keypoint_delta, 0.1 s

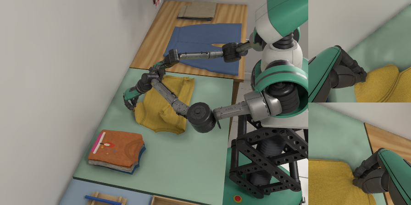R -26 1051 1323, 0 100 1, -66 -1 75, 0, tips 15 40 125, 23 53 126, 4 51 125, -13 47 122, -28 49 110. L -160 1002 1056, 0 100 0, 97 0 -24, 0, tips 13 -43 125, 21 -49 125, 3 -51 127, -13 -47 122, -28 -49 109. Base. Camera 1067, -4 68 73, 100 6 0

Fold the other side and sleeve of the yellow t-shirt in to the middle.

R500498501501500499499500497t503532484i496480491m501492496r500500500l500500500 L513484499t503479492i499507497m501507497r500500500l500500500 B500500500
